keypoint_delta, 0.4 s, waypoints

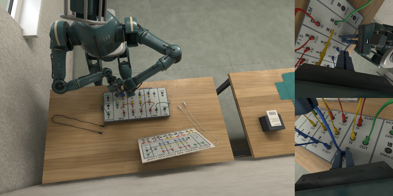R -135 1182 447, 48 71 -52, -74 0 -67, 11. L -95 1066 433, -18 96 19, -38 -25 89, 3. Base. Camera 1243, 4 94 34, 100 -4 0

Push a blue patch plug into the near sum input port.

R502500499510504515482504489 L500500500493496515506504485 B500500500
